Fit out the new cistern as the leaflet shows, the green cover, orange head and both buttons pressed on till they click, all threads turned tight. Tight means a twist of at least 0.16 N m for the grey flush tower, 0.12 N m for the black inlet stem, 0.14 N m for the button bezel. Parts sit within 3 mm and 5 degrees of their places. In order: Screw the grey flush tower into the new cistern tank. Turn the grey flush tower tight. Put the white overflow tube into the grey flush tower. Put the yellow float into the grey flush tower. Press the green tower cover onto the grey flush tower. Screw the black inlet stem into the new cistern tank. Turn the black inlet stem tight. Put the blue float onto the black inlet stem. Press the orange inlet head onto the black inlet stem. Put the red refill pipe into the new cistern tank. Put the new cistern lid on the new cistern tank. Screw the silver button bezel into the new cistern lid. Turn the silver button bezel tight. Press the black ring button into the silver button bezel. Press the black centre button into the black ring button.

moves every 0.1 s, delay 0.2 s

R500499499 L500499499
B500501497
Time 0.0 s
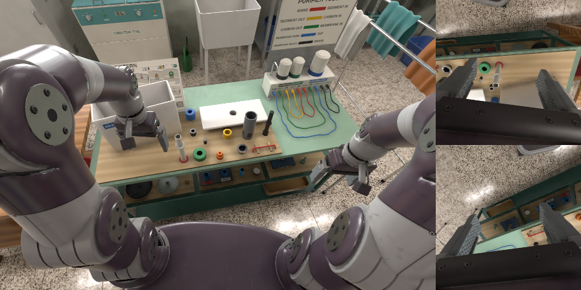C556 R584637309499600499400500506094e559530268 L448624330499600500400499506094e455528273 E504555

B502502491
B504504482
B506507472
R499500501 B507509463
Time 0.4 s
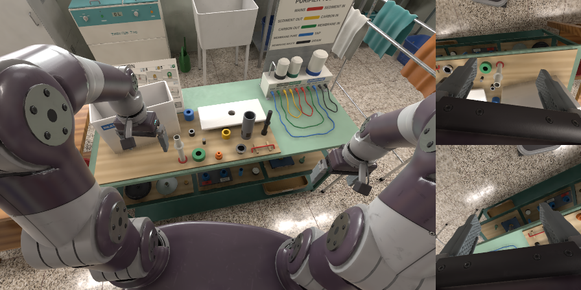C556 R584637310499600499400499506094e559530269 L448624330499600500400499506094e455528273 E504555

B509511454
L499500500 B511512446
B512514439
B514515433
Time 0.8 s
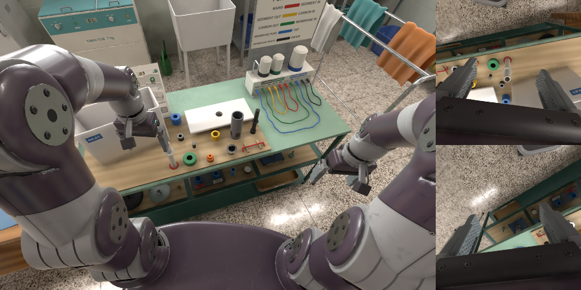C556 R584637310499600499400500506094e559530268 L448624330499600500400499506094e455528273 E504555

B515517427
B516517424
B517518420
B517519417
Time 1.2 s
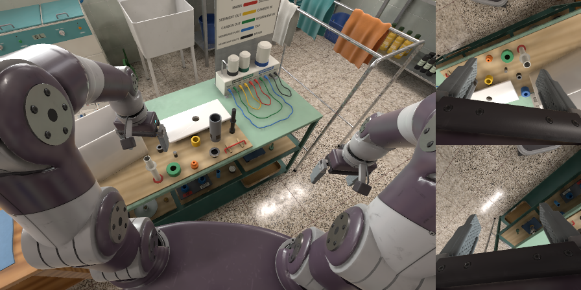C556 R584637309499600499400499506094e559530269 L448624330499600500400499506094e455528271 E504555

B517519416
B517519416
B517519418
B517519419
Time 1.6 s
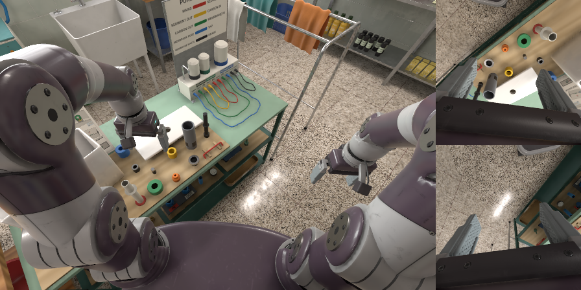C556 R584637309499600499400499506094e559530269 L448624330499600500400499506094e455528271 E504555

B516517423
B515516426
B514515433
B513515439
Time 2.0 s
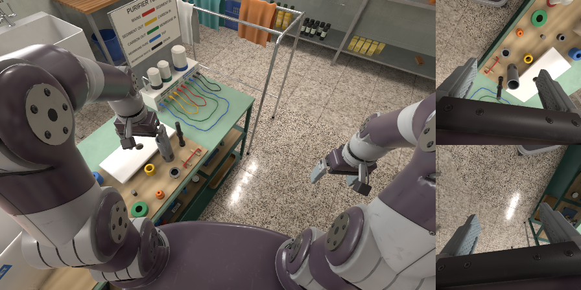C556 R584637309499600499400500506094e559530268 L448624330499600500400499506094e455528273 E504555

B511513446
B509511453
B508509461
B506507471
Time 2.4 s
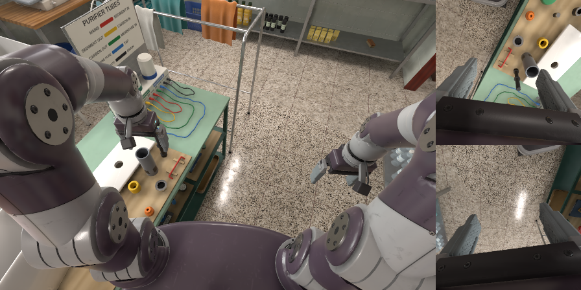C556 R584637309499600499400500506094e559530268 L448624330499600500400499506094e455528271 E504555

B504504480
B502502490
hold
hold
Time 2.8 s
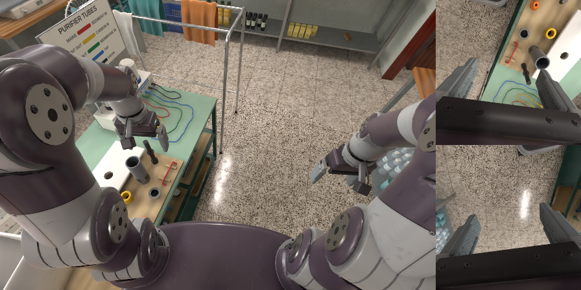C556 R584637309499600499400500506094e559530268 L448624330499600500400499506094e455528272 E504555

hold
hold
hold
E502500
E517501
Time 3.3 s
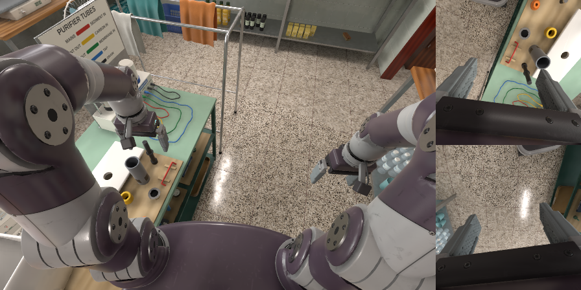C556 R584637309499600499400500506094e559530268 L448624330499600500400499506094e455528273 E504555

E544503
E578505
E610507
E635508
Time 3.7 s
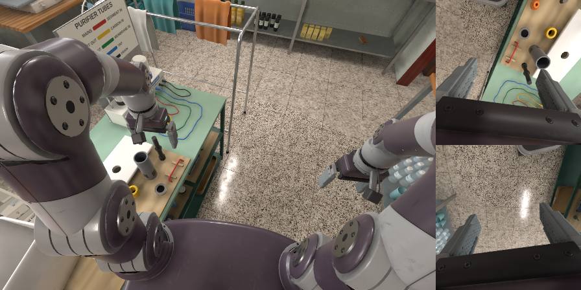C556 R595637297499600499402500521094e564530259 L464624337499600500402499521094e462528279 E513556

E649509
E652509
E644508
E625507
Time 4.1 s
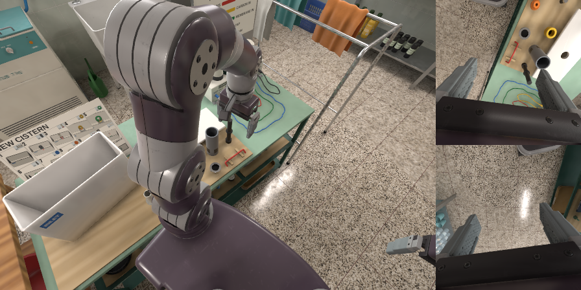C558 R618636233499600500431500572094e572529219 L532623340499600501431499572094e498527293 E547558

E597506
E561504
hold
hold
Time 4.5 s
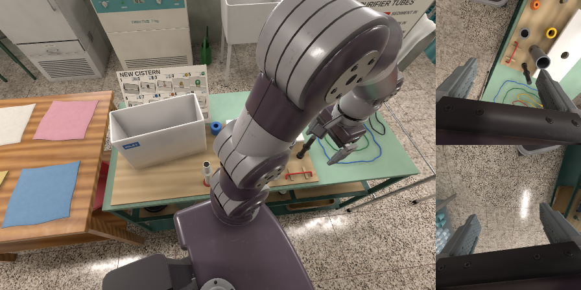C560 R608636181499600500471500596094e560528189 L579622315500600501471499596094e528527288 E573560

hold
hold
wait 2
L499494501500498500500
L499491504500495500500
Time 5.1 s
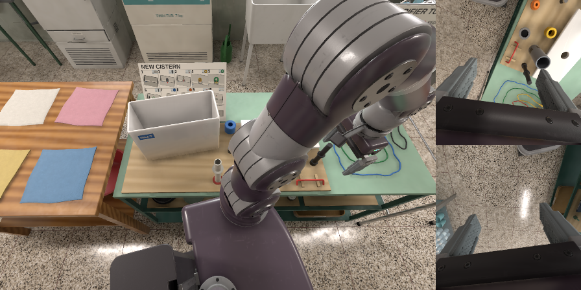C560 R606636177499600500475500597094e559528187 L583622312500600501475499597094e530527287 E576560

L500503511500488500500
L501520519500480500493
L505533532500469500500
L508540544500460500497
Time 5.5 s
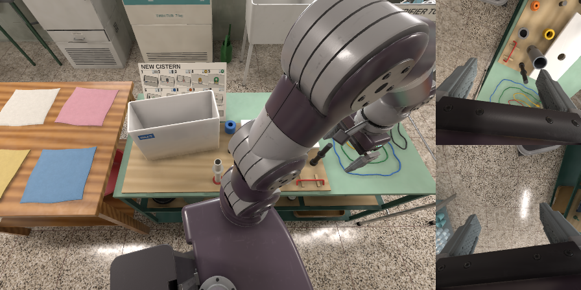C560 R606636177499600500475499597094e559528187 L583623315500600501463499593093e533527290 E576560

L508545550500456500500
L508548551501456500500
L508550549502458499500
L507552546502460499500
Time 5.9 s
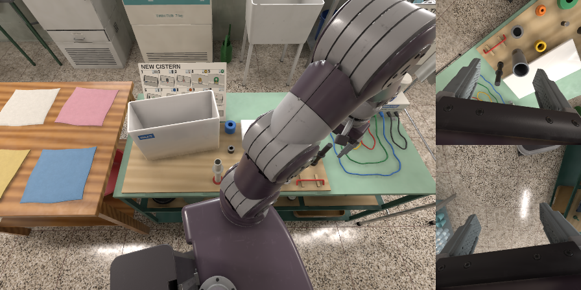C560 R606636177499600500475499597094e558528187 L585640333499600499418500558084e548536305 E576560

L505552538501467499500
L504550529501475500500
L502541517502485500500
L500528507502494499500
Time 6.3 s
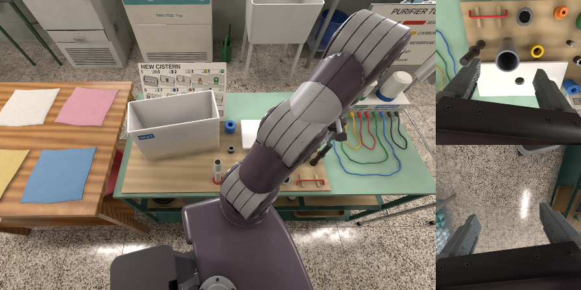C560 R606635177499600500475499597094e558528187 L588662350499600498400500509084e559552322 E576560

L499513502502498499500
hold
hold
hold
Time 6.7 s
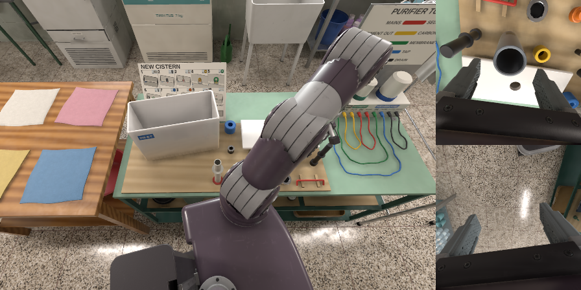C560 R605635176499600500475500597094e558528186 L588672354500600500400499499084e561557325 E576560

L500500499
hold
L499499499
hold
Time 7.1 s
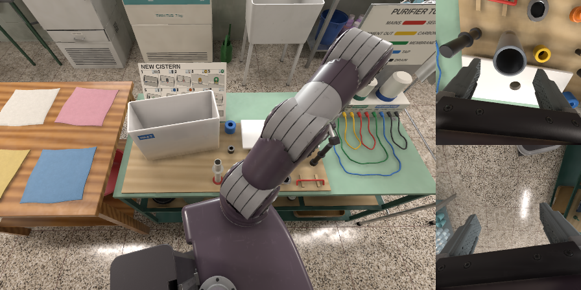C560 R606636177499600500475500597094e559528187 L589672354500600500400500499084e562557325 E576560

hold
L499499499
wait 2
L498506498500500499491
L498513497500500499489
L498518497
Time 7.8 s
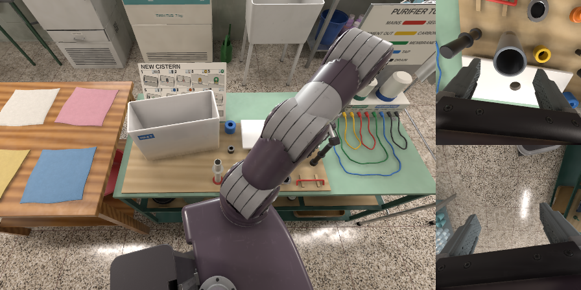C560 R606636177499600500475500597094e559528187 L589673353500600500400500499084e562558326 E576560

L499518499
L498517499
L498513499
L499507499
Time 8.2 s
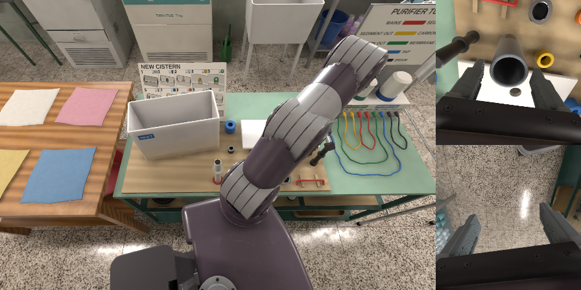C560 R606635177499600500475500597094e558528187 L588681353500600500400500499073e564563328 E576560

hold
hold
L499499499500500500460
L499499500500500500460
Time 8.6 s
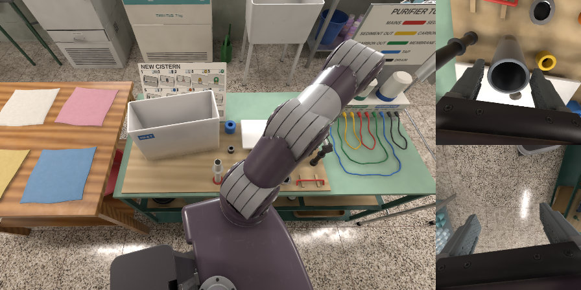C560 R606635177499600500475500597094e558528187 L588683353500600500400500499073e565564328 E576560

L499500500500500500460
L499500500500500500490
L499500499500500500490
L499500499500500500490
hold
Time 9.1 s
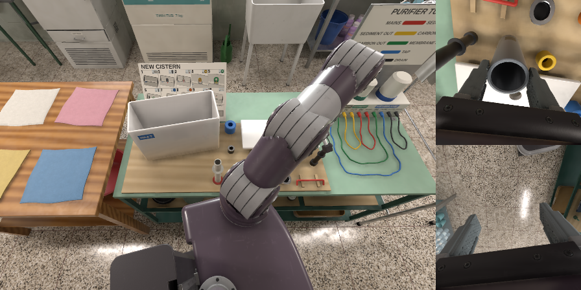C560 R606636177499600500475500597094e559528187 L588683353501600500400501499060e565564329 E576560

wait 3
R499498499 L499498500
R499493499e500493500 L499493500e501493501
R499485500e501485500 L500485500e501485501
R499478499e501479500 L499477499e501478500
R498474499e498477500 L499472499e499474498
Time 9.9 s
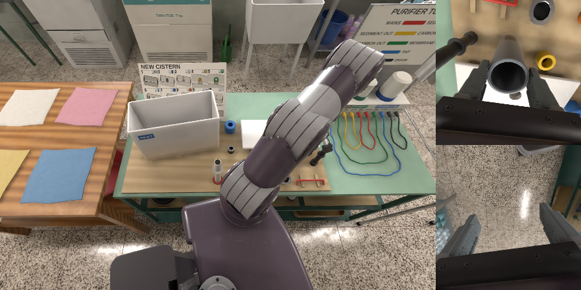C560 R606635176499600500475500597094e558527187 L588683353500600500400500499060e565563329 E576560

R499471499e496476501 L499469499e498472497
R499475499e499478500 L499473499e499476499
R499478499e501478500 L499477499e500478500
R499478499e501478500 L500478500e501479500
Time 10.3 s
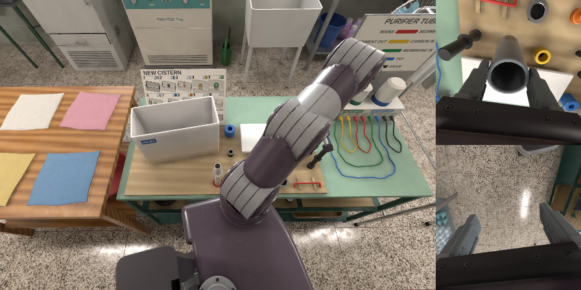C560 R606634177499600500475500597094e557527187 L588682353500600500400500499060e564562328 E576560

R499477499e500478500 L500477500e500478500
R499478499e501478500 L499477499e500478500
R499478499e501478500 L498476499e500477500
R499479499e502478500 L499477499e501478500
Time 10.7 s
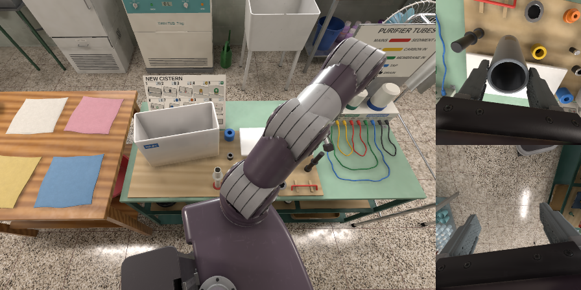C560 R605634176499600500475500597094e557527187 L588682353500600500400500499060e564562328 E576560

R499482499e504479499 L499482499e502482501
R499489499e505485499 L499489499e502489502
hold
hold
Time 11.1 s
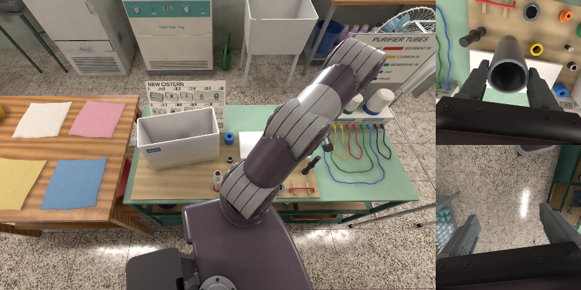C560 R606635176499600500475500597094e559528187 L588683353500600500400500499060e565564329 E576560

hold
hold
hold
L497488500500498500500
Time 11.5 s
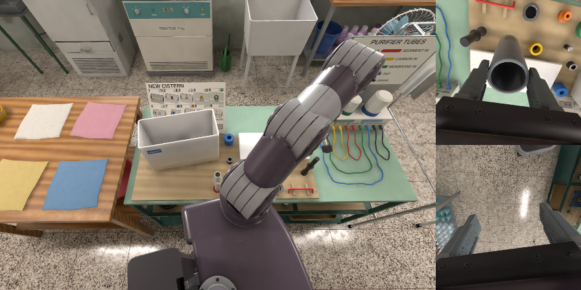C560 R605636176499600500475500597094e558528187 L588684352500600500400500499060e565564329 E576560

L492478502500495500500
L478469506500486500500
L464465510500476500500
L452465513500468500500
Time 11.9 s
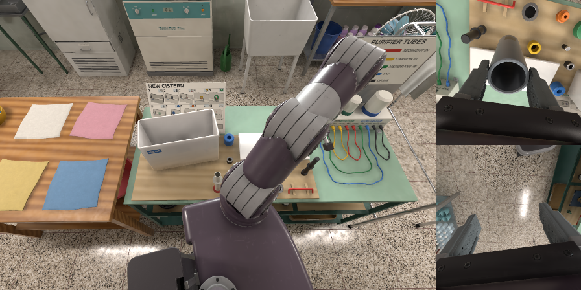C560 R605636176499600500475500597094e558528186 L586678353501600500400501493060e560558327 E576560

L445467516500463501500
L442470518500460501500
L441472518500459501500
L440474518500458501500
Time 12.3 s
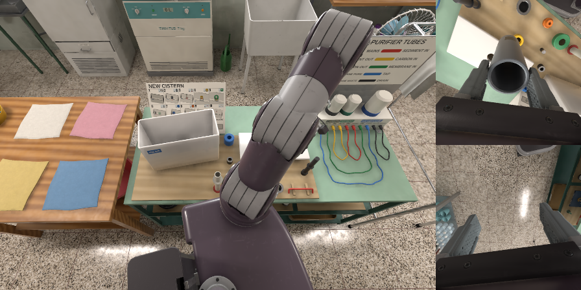C560 R606635176499600500475500597094e559528187 L569665358501600500411501454060e548549327 E576560

L439476518500458501500
L438478519500458501500
L438480518500457501500
L438482518500457501500
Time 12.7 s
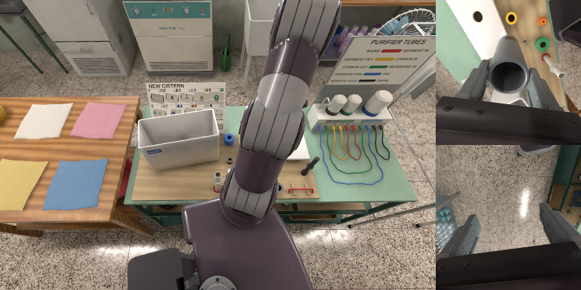C560 R606635176499600500475500597094e559528187 L540654367501600500460501408060e528541325 E576560

L437483519500456501500
L436487518500455501500
L436492518500454501500
L435499517500454501500
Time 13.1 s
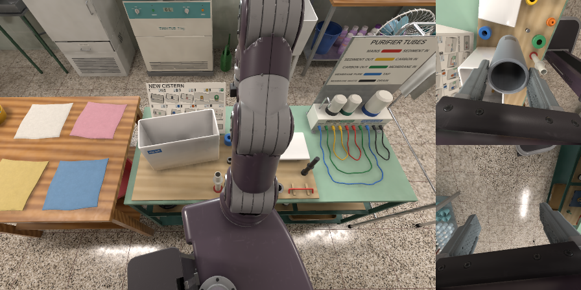C560 R606635176499600500475499597094e559528187 L514647374501600500522500403060e515540326 E576560

L435506516500453501500
L437516513501453502500
L439525509500454502500
L443534505500457501500
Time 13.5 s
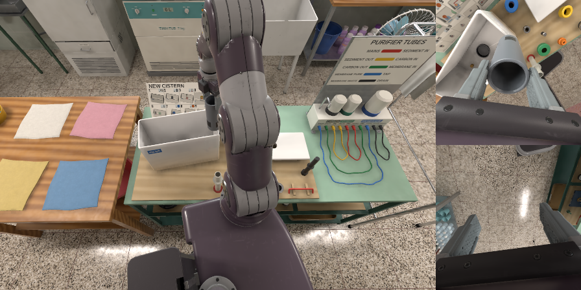C560 R606635176499600500475499597094e559528186 L487648381501600500579499438060e501546331 E576560

L448541503501459501500
L454546501501463501500
L459550499500467501500
L472552499500477501500
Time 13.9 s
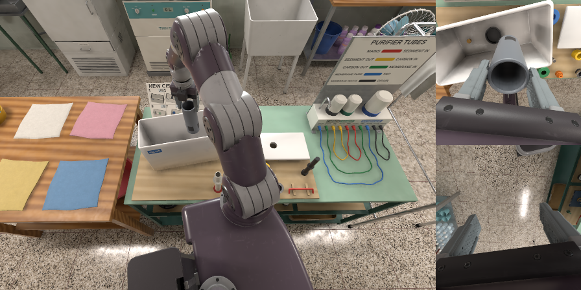C560 R606635176499600500475499597094e559528186 L464663383500600500600500496060e487561338 E576560

L484553499501487501500
L494551499501495501500
L499548499
L501537499
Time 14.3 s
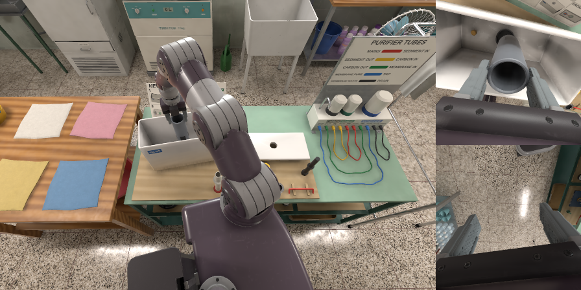C560 R606635176499600500475500597094e560528186 L454685382500600500597500524060e479578343 E576560

L501526499
L501513499
hold
hold
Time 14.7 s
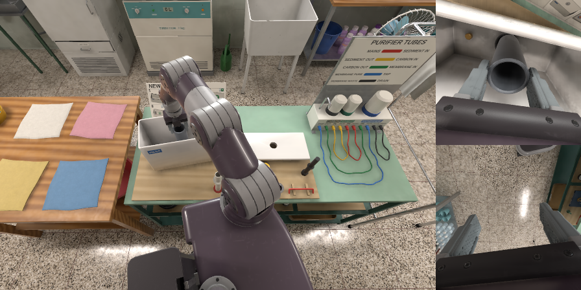C560 R606635176499600500475500597094e559528186 L454700382500600500597500524060e477588346 E576560

hold
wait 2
L501498500
hold
hold
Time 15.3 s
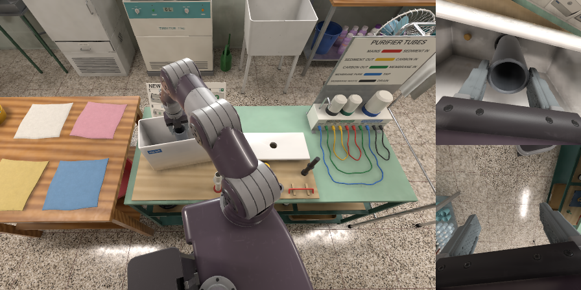C560 R606635176499600500475500597094e559528186 L454700382500600501597500524060e478588346 E576560

hold
L501502495500500501500
L500505492
L499508492
L499510495
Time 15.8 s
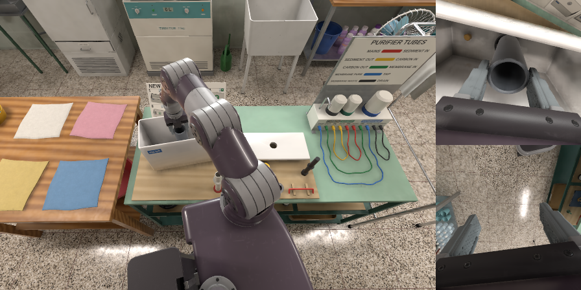C560 R606635176499600500475500597094e559528186 L454701381499600501597501524060e477588346 E576560

L500512497
L501512498
L501512499
L501511499
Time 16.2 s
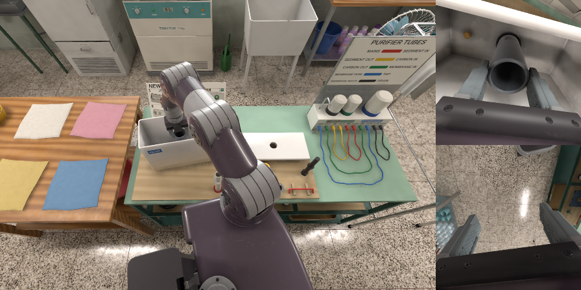C560 R606635176499600500475500597094e559528186 L453706380499600500597501524060e477591346 E576560

L501505500
L501501499
hold
L500498500
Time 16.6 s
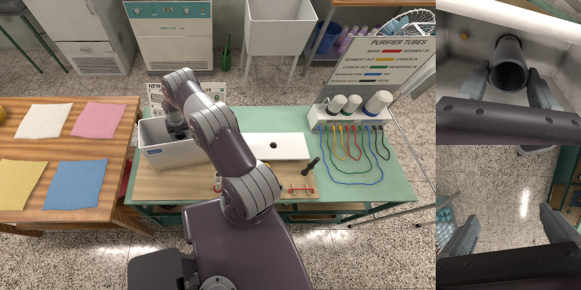C560 R606635176499600500475500597094e559528186 L454710379499600500597501524060e476595346 E576560

hold
L500499500
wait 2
L500500500500522500500
L500501500500545500500
L500501500500555500500
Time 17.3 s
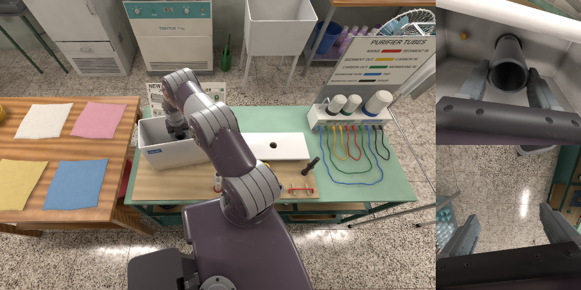C560 R606635176499600500475500597094e559528187 L453711380499600500599501513060e476596347 E576560

R500500500 L500501500500555500500
L499501500500555500500
L499501500500556501500
L499500500500556501500
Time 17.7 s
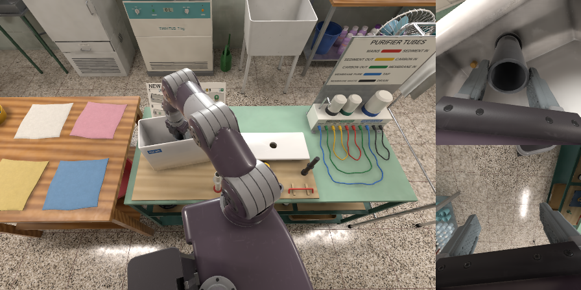C560 R606636177499600500475500597094e559528187 L453711380500600500584501446060e476596347 E576560

L499500500500556501500
L499500501500555501500
L499500501500556501500
L499500501500555501500
